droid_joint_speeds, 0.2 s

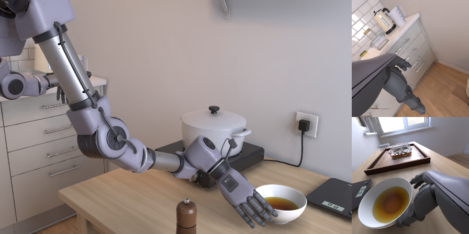R joints 10 14 55 -43 -63 160, 473 -553 58, 58 -36 -73, -58 -81 -6, 95, tips 16 -6 124, 26 105 124, 5 102 126, -16 102 122, -39 98 105. L joints 27 7 66 -25 -74 62, 593 425 157, 0 0 -100, -49 -87 0, 96, tips 15 12 123, 26 -105 124, 5 -106 125, -16 -106 122, -40 -102 103. Torso joints 560. Base. Camera -382 -890 583, 77 57 -29, 60 -80 1

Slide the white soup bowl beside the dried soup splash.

[-0.22, -0.04, 0.32, 0.01, -0.13, -0.04, 0.01, -0.002, -0.015, -0.004, 0.001, 0.016, -0.002, 0.000, 0.017, -0.001, 0.001, 0.017, 0.000, -0.004, 0.012, -0.007, -0.01, 0.01, 0.01, 0.01, 0.00, 0.00, 0.00, 0.000, 0.000, 0.000, 0.000, 0.000, 0.000, 0.000, 0.000, 0.000, 0.000, 0.000, 0.000, 0.000, 0.000, 0.000, 0.000, 0.000, 0.000, 0.00]
